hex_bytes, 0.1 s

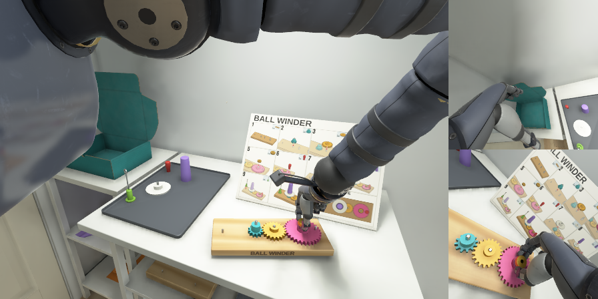R 205 412 503, -1 100 0, 15 0 99, 21, tips 15 29 124, 24 64 125, 6 65 125, -10 41 65, -21 39 58. L -323 -73 787, 0 100 0, 1 0 -100, 96, tips 15 12 123, 21 -106 124, 4 -106 125, -13 -107 122, -28 -104 102. Camera 476, 0 39 92, 100 0 0

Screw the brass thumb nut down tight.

8008008008067F6A69F128008008008008008008008008008007FD7EF8047FA7E77FF800800800800800000800800800800800800800800800800800800800800800
